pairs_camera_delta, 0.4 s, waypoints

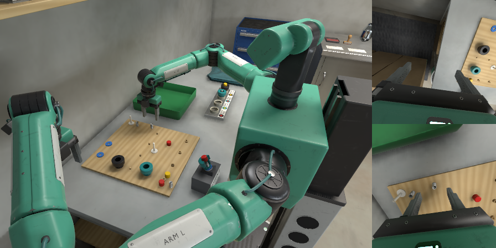R -179 -41 1175, -1 80 60, 91 25 -32, 62. L -335 133 625, -3 80 60, 35 -56 75, 110. Camera 767, 2 -80 -60

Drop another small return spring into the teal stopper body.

R: position x=+0 y=+15 z=+11 grip=-37 | L: position x=+0 y=+0 z=+0 rotation rx=-0.1 ry=+0.0 rz=+0.0
